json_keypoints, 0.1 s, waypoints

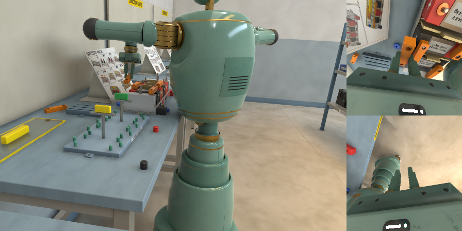R 328 -377 230, -1 0 -100, -1 -100 0, 20. L 381 242 149, -19 18 -96, -68 -73 0, 21. Base. Camera -905 904 397, 76 -57 -30, -59 -81 5
{"right": {"points": [328.8, -377.2, 350.4, 327.9, -357.1, 230.4, 327.7, -397.4, 230.4]}, "left": {"points": [404.2, 220.2, 264.2, 366.9, 226.9, 148.5, 394.8, 257.0, 148.6]}, "base": [0.0, 0.0, 0.000]}

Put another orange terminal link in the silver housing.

{"right": {"points": [328.8, -379.1, 350.1, 328.1, -357.8, 230.3, 328.1, -398.1, 230.0]}, "left": {"points": [391.6, 132.8, 278.6, 379.9, 173.8, 165.5, 409.9, 171.6, 165.6]}, "base": [0.2, -0.2, 0.000]}
